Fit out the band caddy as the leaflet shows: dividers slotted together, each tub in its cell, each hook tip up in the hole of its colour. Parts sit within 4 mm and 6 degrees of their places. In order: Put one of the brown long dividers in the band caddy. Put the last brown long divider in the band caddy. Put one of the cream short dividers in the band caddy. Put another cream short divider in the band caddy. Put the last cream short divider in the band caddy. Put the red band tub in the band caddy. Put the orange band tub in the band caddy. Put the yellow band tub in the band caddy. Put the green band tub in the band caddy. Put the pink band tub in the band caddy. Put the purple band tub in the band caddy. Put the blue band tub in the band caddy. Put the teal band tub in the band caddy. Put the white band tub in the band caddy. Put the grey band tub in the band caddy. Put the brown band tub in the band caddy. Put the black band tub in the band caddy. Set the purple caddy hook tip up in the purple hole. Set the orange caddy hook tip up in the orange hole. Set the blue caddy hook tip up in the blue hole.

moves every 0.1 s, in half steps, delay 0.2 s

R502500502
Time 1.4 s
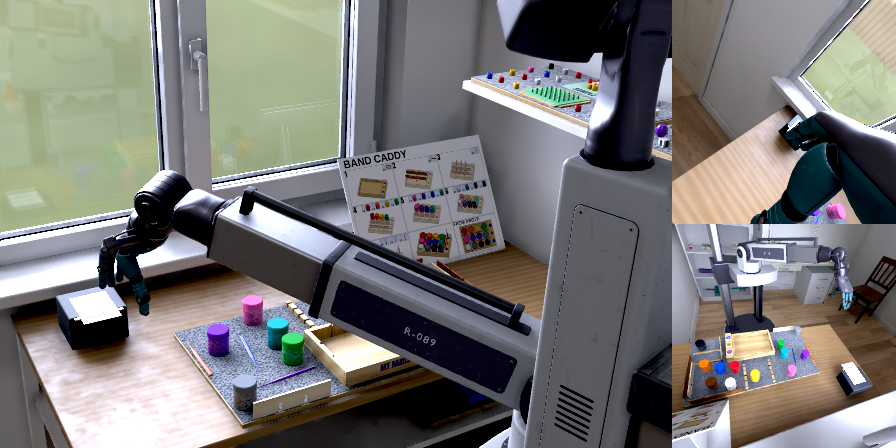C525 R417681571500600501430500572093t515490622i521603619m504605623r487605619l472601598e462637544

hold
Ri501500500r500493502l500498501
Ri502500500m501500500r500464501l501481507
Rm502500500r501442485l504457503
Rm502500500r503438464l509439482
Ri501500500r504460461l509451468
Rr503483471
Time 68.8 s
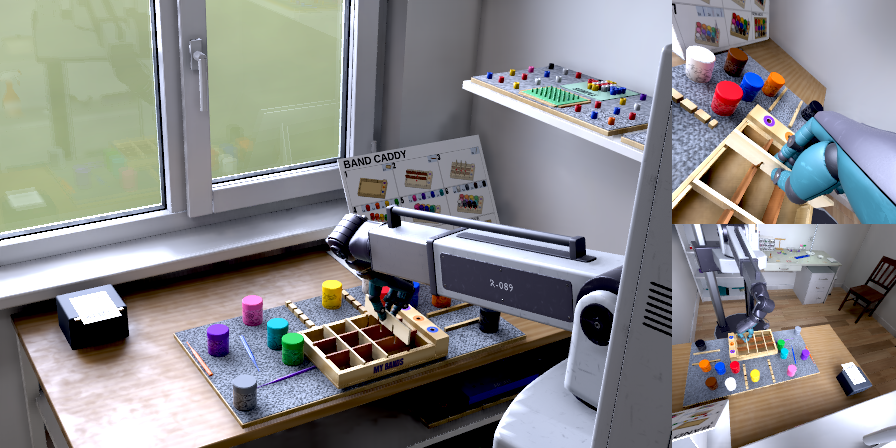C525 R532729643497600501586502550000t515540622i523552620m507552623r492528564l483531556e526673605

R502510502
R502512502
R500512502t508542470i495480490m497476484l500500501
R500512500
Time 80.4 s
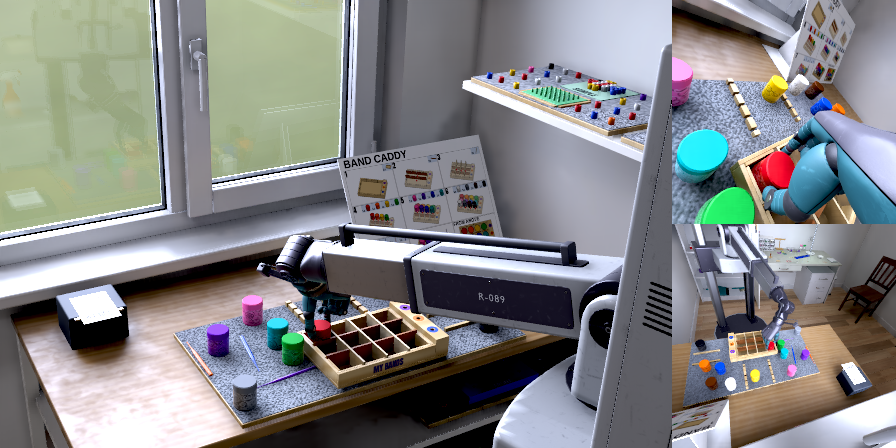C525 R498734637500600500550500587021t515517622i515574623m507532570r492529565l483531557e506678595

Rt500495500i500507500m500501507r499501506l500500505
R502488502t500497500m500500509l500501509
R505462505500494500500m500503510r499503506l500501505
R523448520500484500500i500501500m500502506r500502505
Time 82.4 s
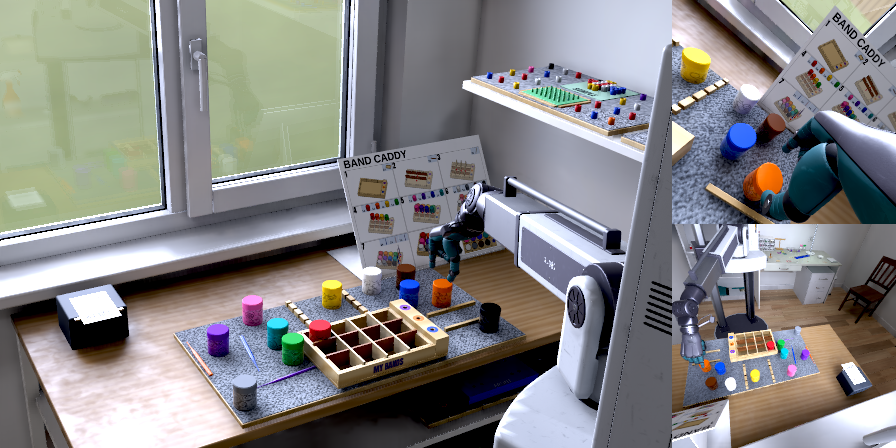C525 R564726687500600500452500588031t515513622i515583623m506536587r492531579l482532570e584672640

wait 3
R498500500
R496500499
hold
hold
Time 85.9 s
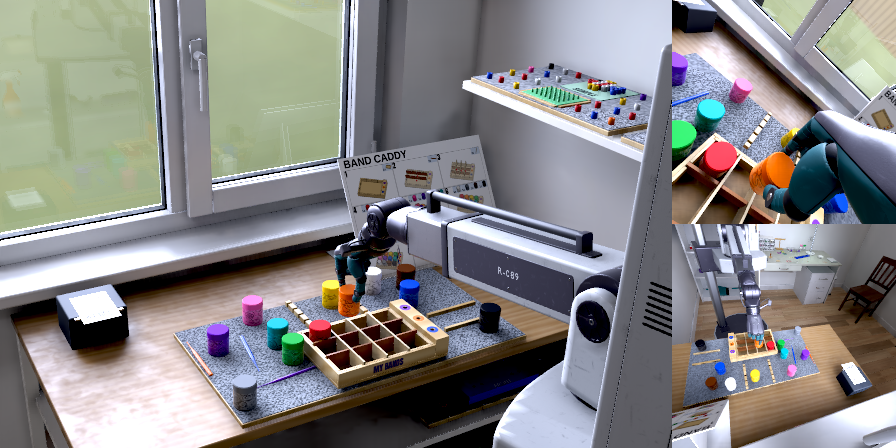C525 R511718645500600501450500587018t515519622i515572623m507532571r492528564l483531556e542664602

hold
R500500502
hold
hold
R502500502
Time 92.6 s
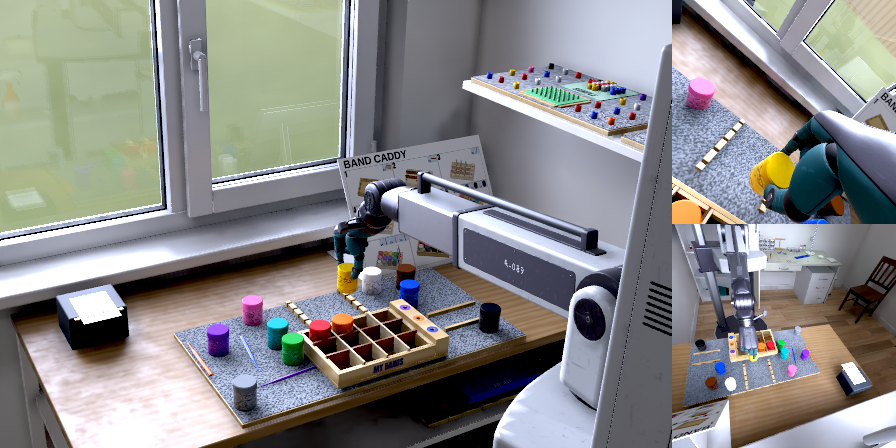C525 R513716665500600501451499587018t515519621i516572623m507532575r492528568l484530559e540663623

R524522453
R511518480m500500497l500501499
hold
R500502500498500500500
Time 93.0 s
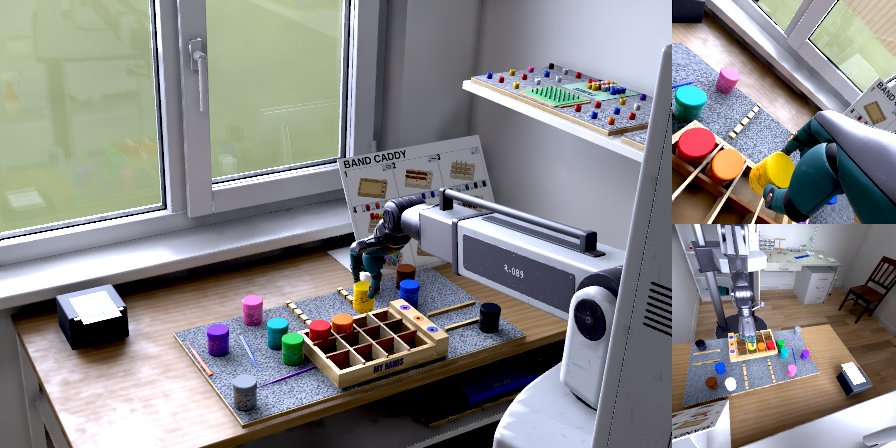C525 R520719651500600501451499587018t516519621i516572623m507532572r492528565l483531557e548664606

R500500502m500501499r499501498
R500502502
R500512502
R498524502
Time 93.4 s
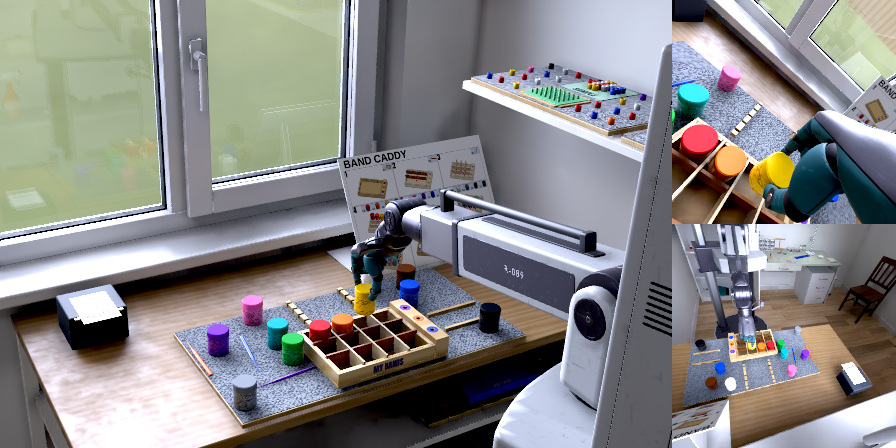C525 R521719650500600500451500587018t516519621i516572623m507532570r492529564l483531557e549665606

R498536500
R500544500
R500546502
R500544502t501511498i500489498r500500499
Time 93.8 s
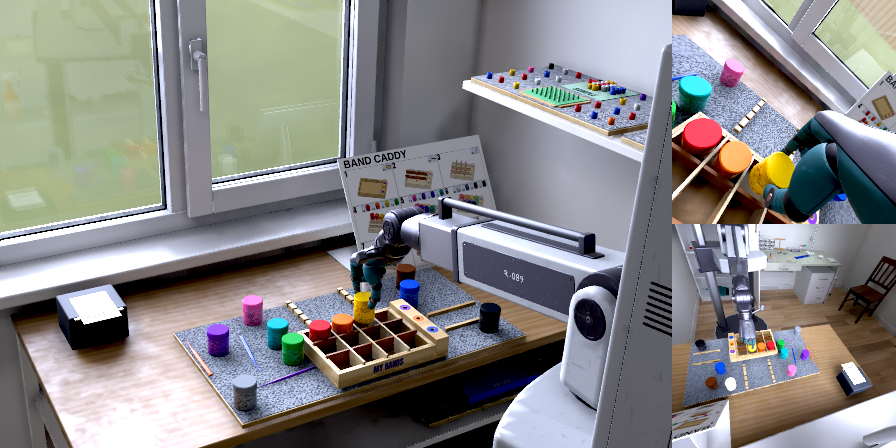C525 R520725650500600500451500587018t516519621i516572623m507533570r492529564l483531556e549669606

R500532500t500504500i500496500
R500520500t500499500i500501500r499500500l500500499
Rr499500500l499500500
Rt500499500r500500499l500500501
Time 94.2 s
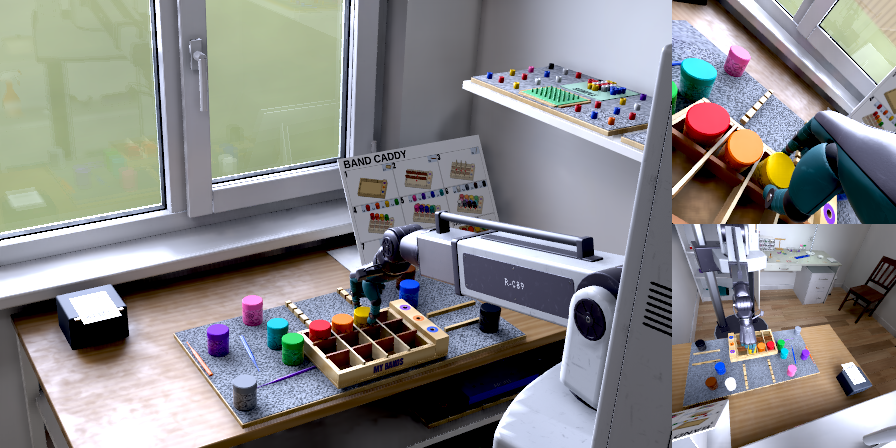C525 R520733650500600500451500587019t515518622i515573623m507533570r492529564l483531556e549676606

Rt500499500i500501500r501500500l501500501
Rt500497500i500503500l501500500
Rt500494500i500509500m500500504r500500503l500500502
R500498502i500508500m500501506r499501506l500500508
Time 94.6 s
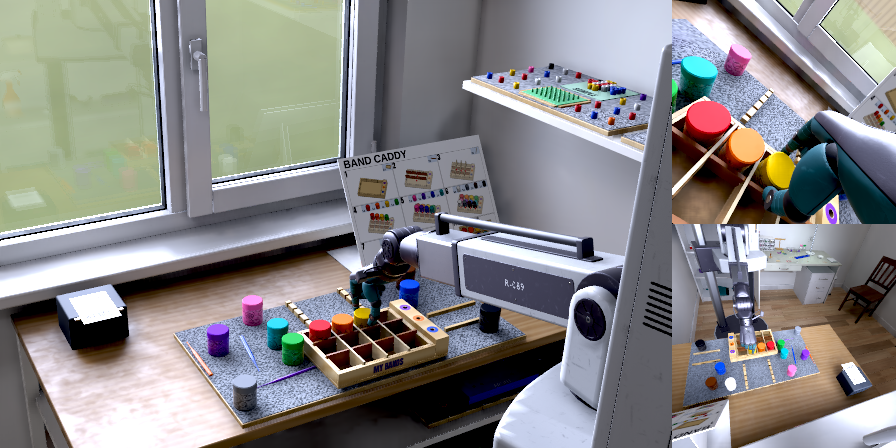C525 R520734650500600500451500587021t515517622i515574623m507533570r492529564l482531557e549677606

R498478500500502502500t500497500i500505500m500502509l500500506
R490456496500506502500t499500500m500502509l500501507
R461454476500518500500t500501500m499503508r500501503l500500503
R429468452498530498500r500501503l500500506
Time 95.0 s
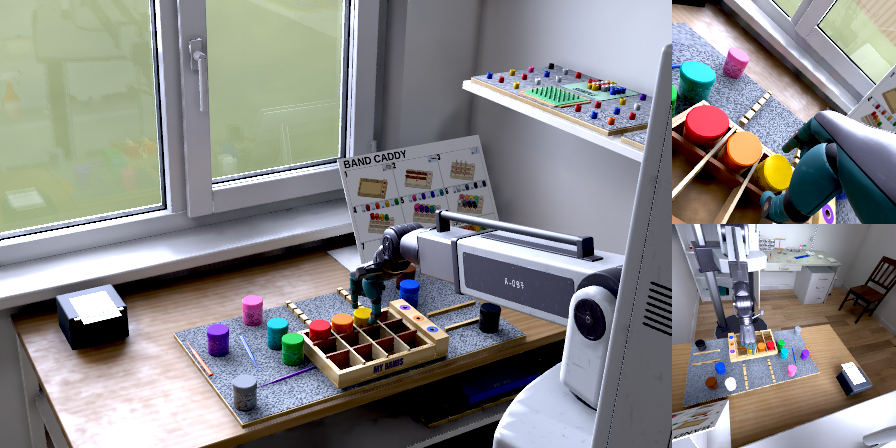C525 R520731650500600500452500588032t515512622i515583623m507534577r492530571l482531562e549676606

R406482441500536500500m500501503r500501503
R401496438500538500500m500501502r500501503
R403504438500538500500m500500502r500501503l500501502
R405508438500538500500m500500502l500501502
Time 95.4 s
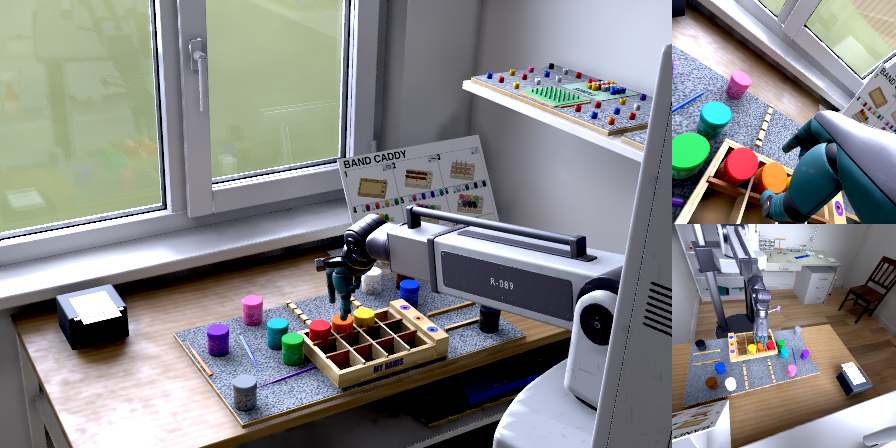C525 R504724640500600500472500596032t515513622i515583623m506536584r492531575l482531567e534669596

R430518454500530500500l500501502
R458528473498522500500m500500502l500501502
R481522491498512502500m500500501
R494508499
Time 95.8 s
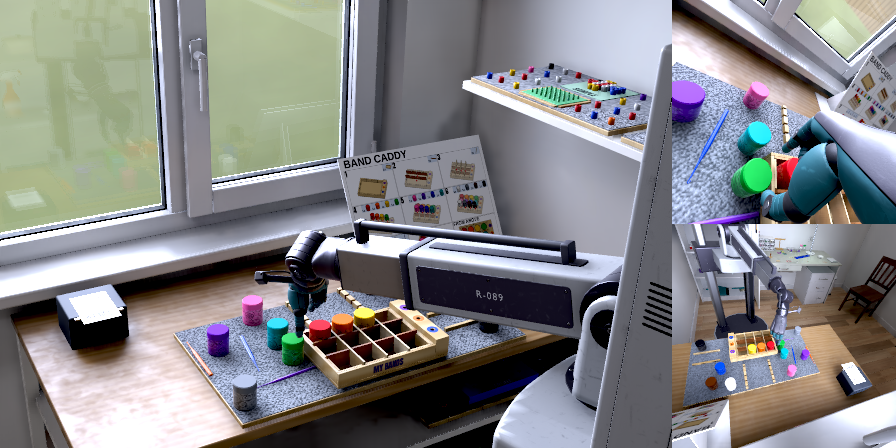C525 R487727628500600501497499600032t515513622i515583623m506536586r492532578l482532570e511671585

hold
hold
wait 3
R501502504
hold
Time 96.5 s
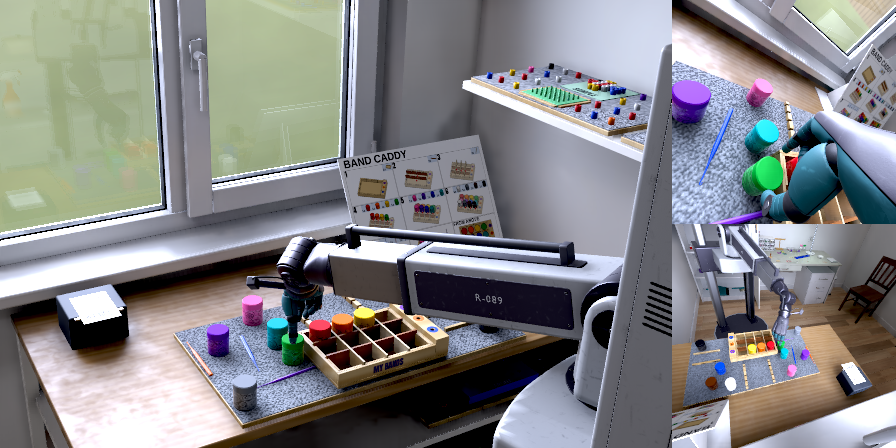C525 R485729627500600500501500600032t515513622i515583623m506536587r492532578l482532570e508673584

hold
hold
R498510502
R496522501t500501500i500501500
R496526501t500504500i500497500
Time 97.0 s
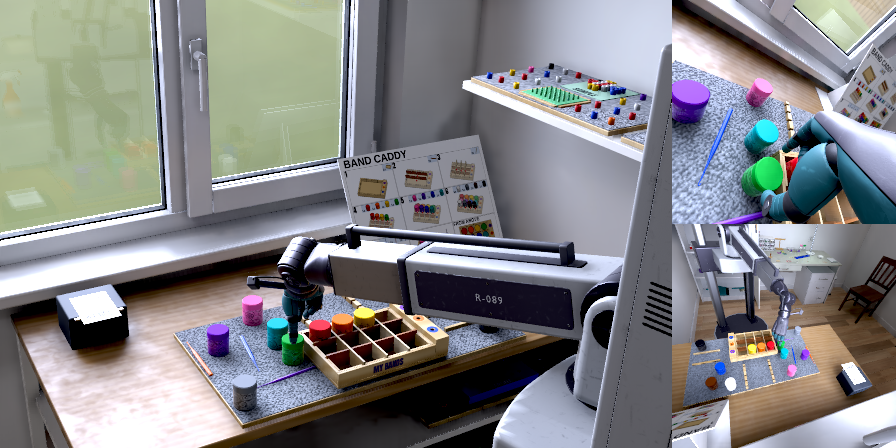C525 R485729627500600500500500600032t515513622i515583623m506536587r492532578l482532570e508674584

R500526500t500507500i500494500
R502518500t500510500i500490500
R500510502t500508500i500490500
R500504502t500506500i500497500
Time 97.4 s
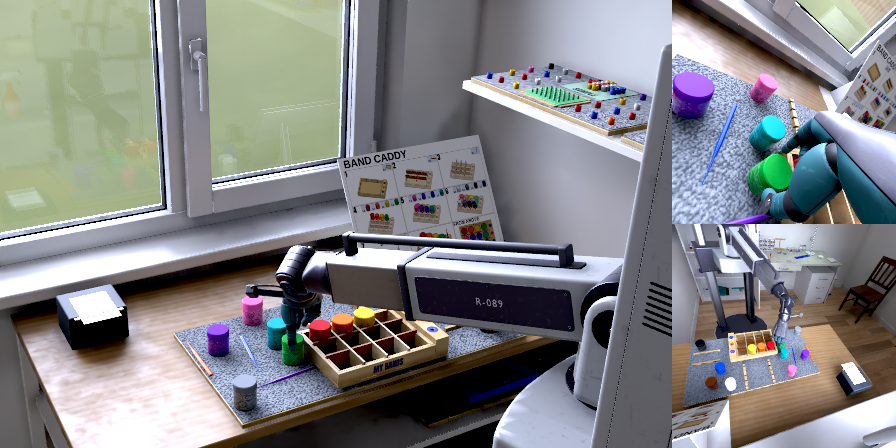C525 R485734627500600500500500600027t515516622i515580623m506536587r492532578l482532570e507678584

Rt500497500i500495500r500499500
Rt501503499i501489499m500499497r500499497l501500498
Rt501509497i502483497m500498496r500499496l502499496
R500496502t501513497m500498496r500499496
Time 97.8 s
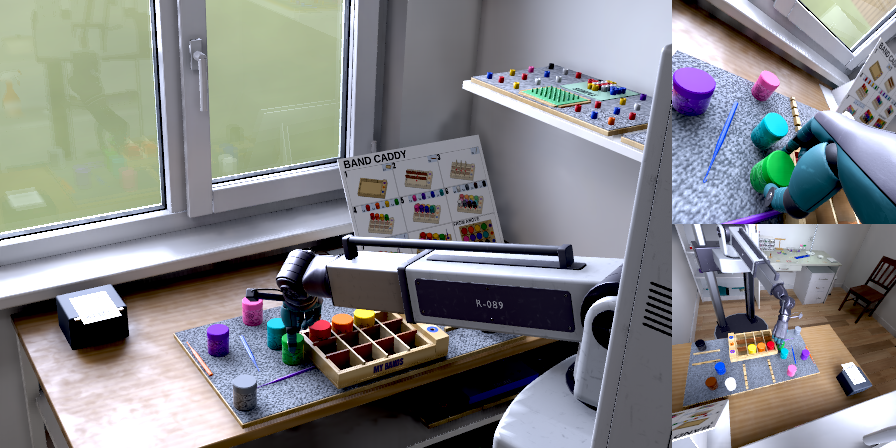C525 R485735627500600500500500600021t515520622i515576623m506536587r492532578l482532570e507679584

R500474502t501519495i501484497m500498496r500499496l502499496
R500448502t501519496m500498496r500499496l502499496
R502426500t501518496m500499496r500499496
R505416505500498500500t501516497i502483498m500499496r500499496l501499496
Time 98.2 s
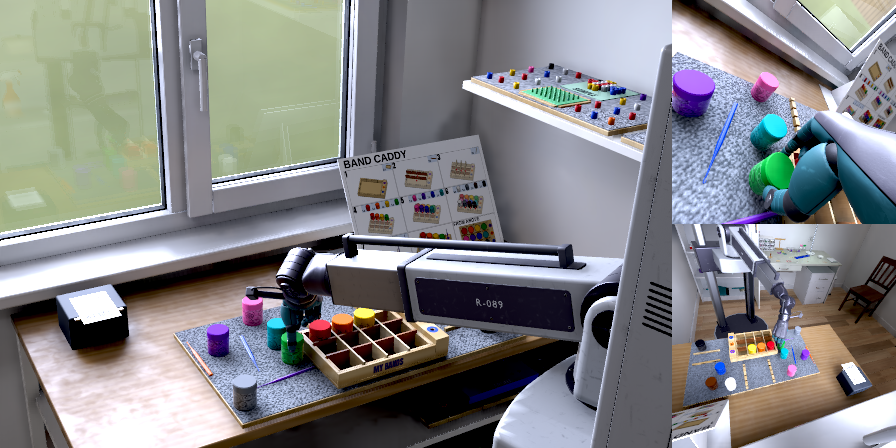C525 R485735627500600500500500600020t515518622i516571623m506534583r492531575l483531567e507677584

R533424523500488500500m500499496r500499496l501500497
R564442543500476500500i503482497m500499496r500499496l500500497
R590466557500470500500i503484497m500499496r500499496
R601488567500470500500t501516496i502485497m500499496r500499496l500500498
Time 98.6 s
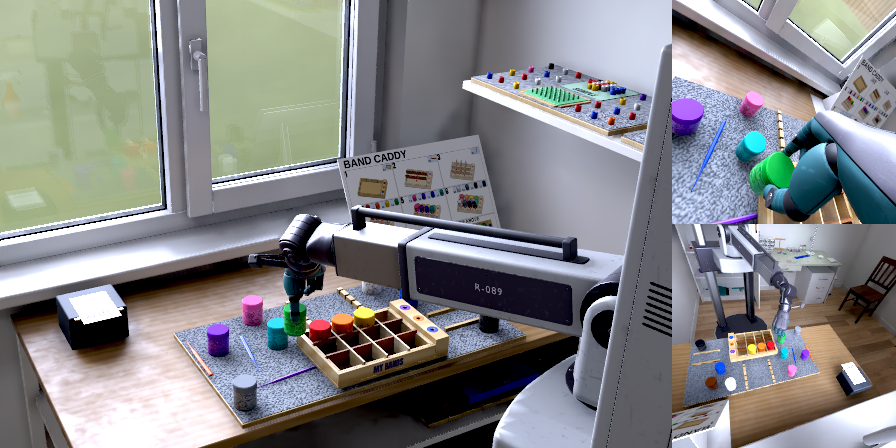C525 R487717629500600500497500600018t515518622i515571623m507533577r492529570l484530561e511663585

R606500570500470500500
R608504570500468500500t501517496m500500497r500500497l500501499
R604506569502468500500
R599514564502470500500
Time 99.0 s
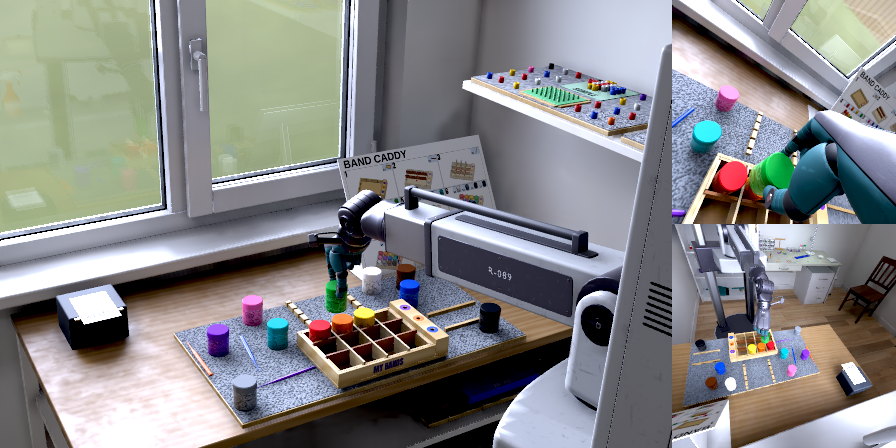C525 R509713643500600499474501597018t515518622i515571623m507531573r492528566l483530558e535659597

R573528548502476498500i502484497m500501498r499501498l501500500
R540536527500482498500
R517528511
hold
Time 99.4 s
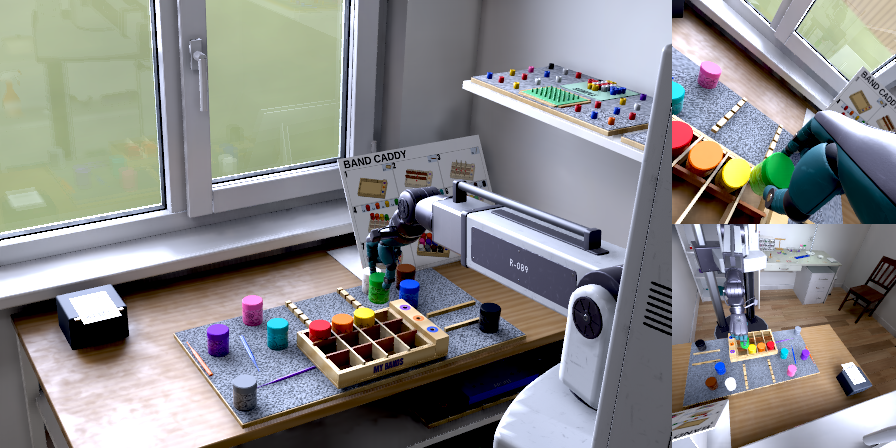C525 R529716655499600500454500589018t515518622i515571623m507532571r492528565l483531557e556662610

hold
hold
hold
hold
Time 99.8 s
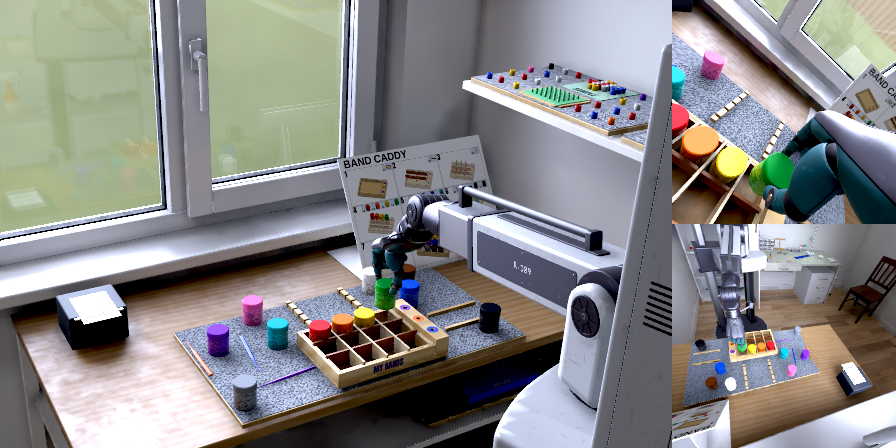C525 R531719657500600500450500587018t515518622i515571623m507533570r492529564l483531557e558665612

R498500500
hold
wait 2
R500512502
R501526504
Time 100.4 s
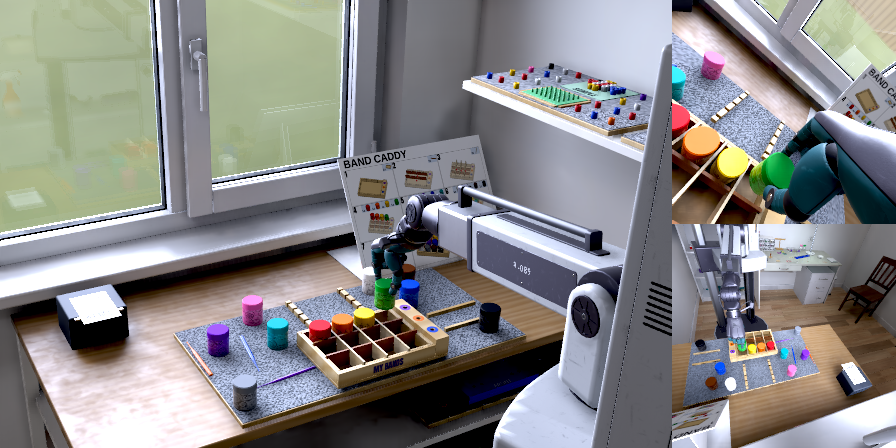C525 R531719657500600500451500587018t515518622i515571623m507533570r492529564l483531557e558665612

R501538504
R500544502
R500546500
R500544500t501512498i502488499
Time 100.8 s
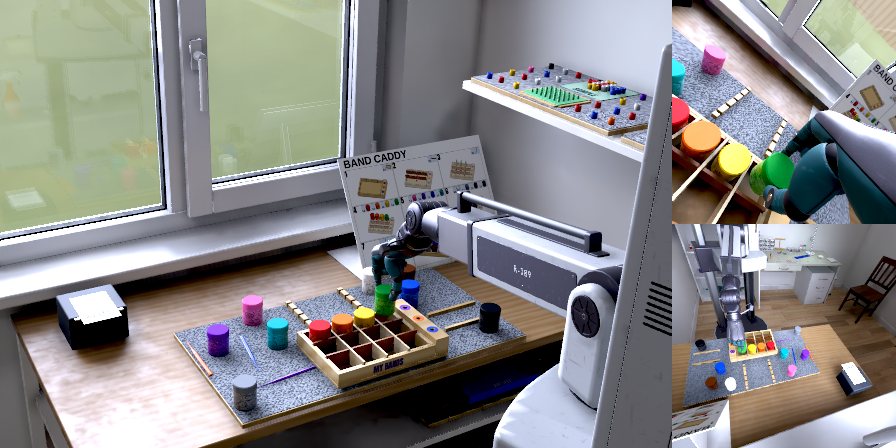C525 R531723657500600500451500587018t515518622i515571623m507533570r492529564l483531557e558669612

R500532500t500504500i501496500r500500499l501500500
R500518500t500499500i500500499r500500499l499500500
R498506502i499500500r499500500l500500501
Rt500500499i499501500r499500500l500500501
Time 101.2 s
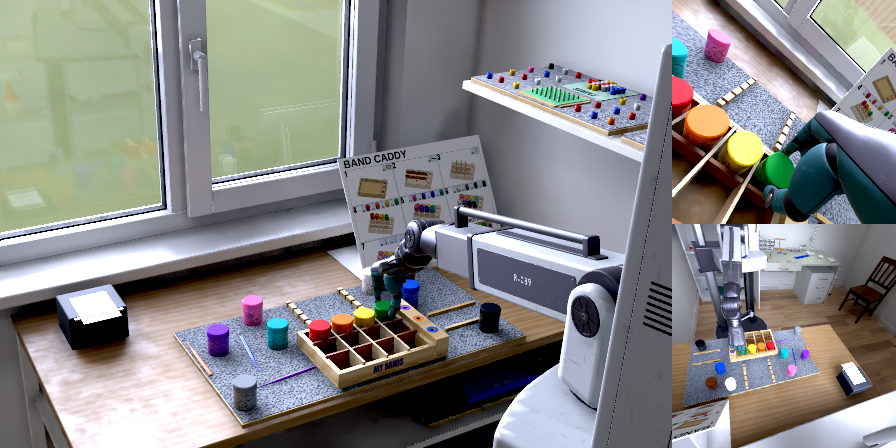C525 R531733657500600500450500587019t515518622i515572623m507533570r492529564l483531557e558677612

Rt500500499i500501500r500500501l501500500
R500502500t500498500i500503500r501500500
Rt500494500i500510499m500500504r500500503l501500504
Rt500494501i500510500m500501507r500501507l501499506
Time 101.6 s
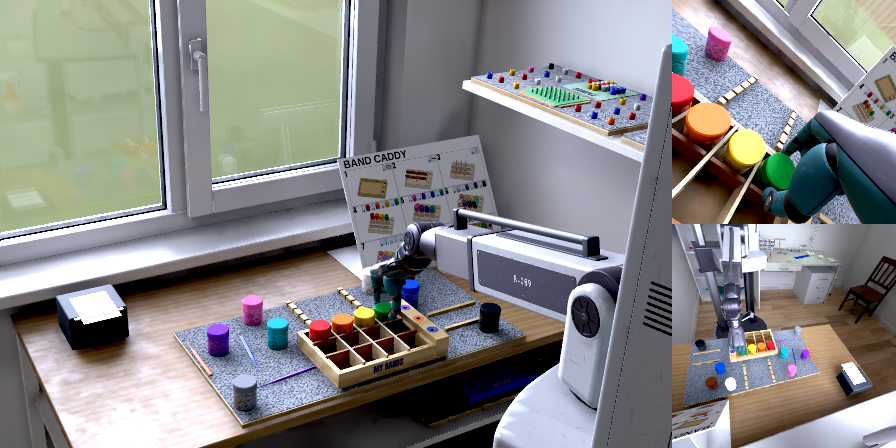C525 R531734657500600500450500587021t515516622i514573623m507533570r492529565l482531557e558677612

R500500502t500497500i500507499m500502512r499501506l500501509
R500490502t500501500i500502500m500502508l500501505
R496468501m500502506r500501503l500501503
R477454502500502500500m499501505r500501503l500501502
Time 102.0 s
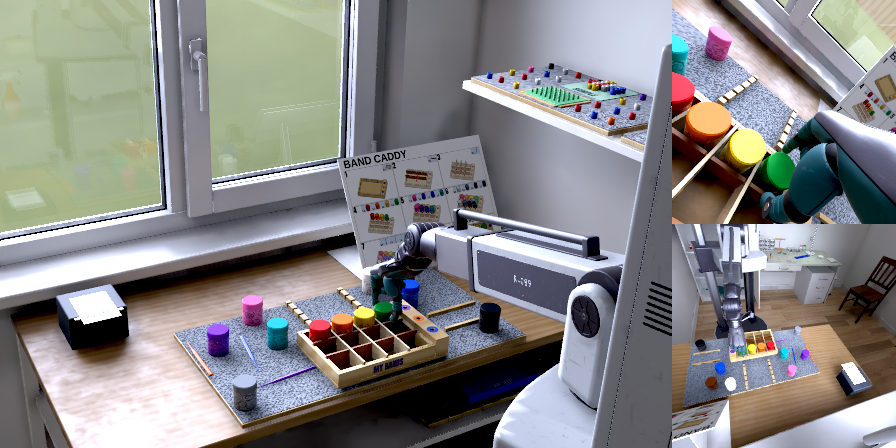C525 R531734657500600500450500587032t515511622i515583623m507533577r492529571l483530562e558677612

R436460508500508500500m499501505r500501503l500501502
R401474513500512500500m500501503r499501503l500501502
R382488514500512500500m500501502r500501503l500501505
R378496515500512500500
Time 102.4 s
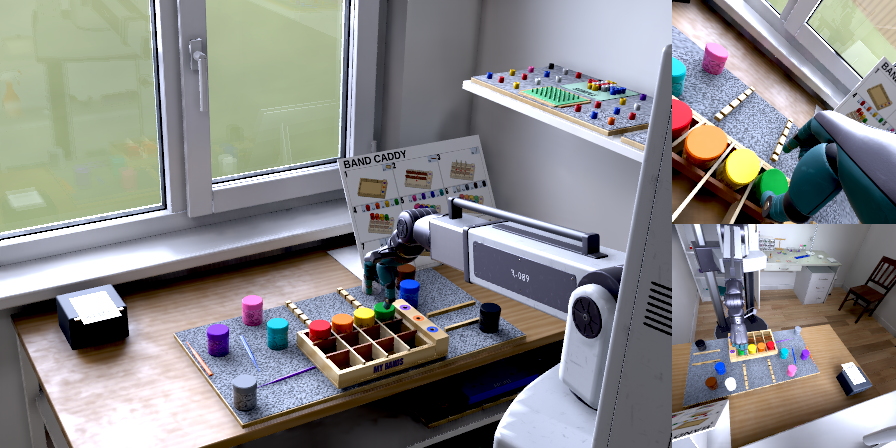C525 R525726658500600500453500588032t515512622i515583623m506535584r492531575l482531566e552671613

R378500513500512500500m500501501l500501502
R378502513502512500500l500500502
R380502513502512502500l500500501
R380502513500512502500
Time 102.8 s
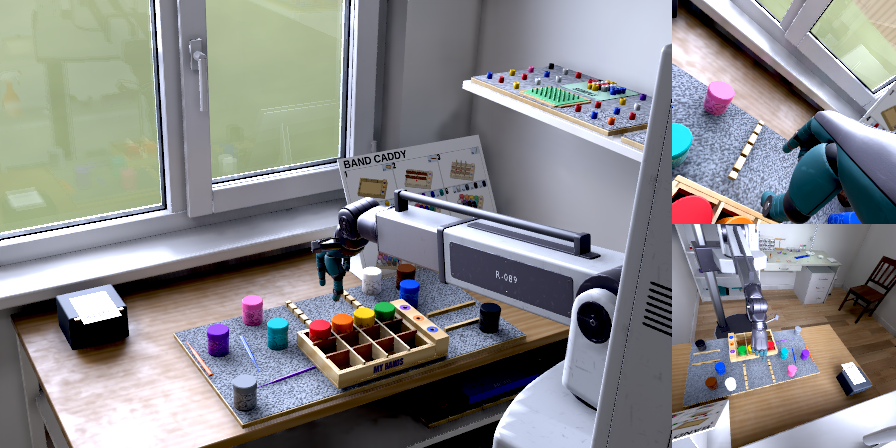C525 R499725661501600499461501592032t515512622i515583623m506536586r492532578l482532570e527670616

R382504514500512500500
R395510512500510500500
R430522507500508502500
R463528504
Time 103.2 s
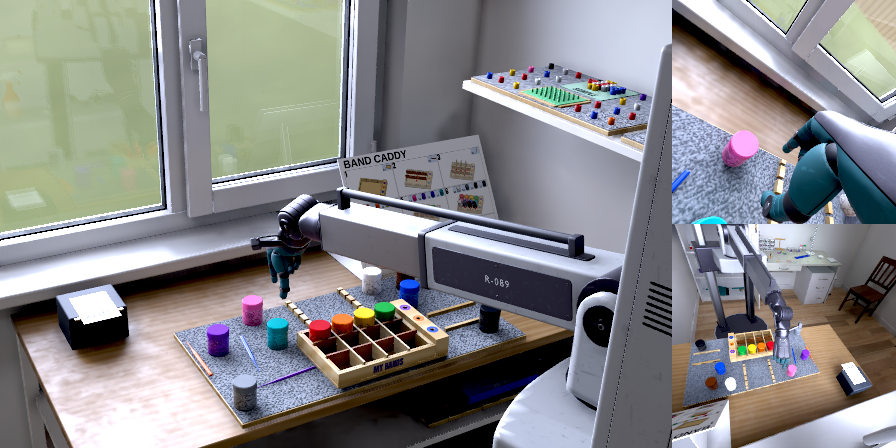C525 R473725663501600500470500595032t515512622i515583623m506536586r492532578l482532570e501671619

R488518502502502500500
hold
R502500500
hold
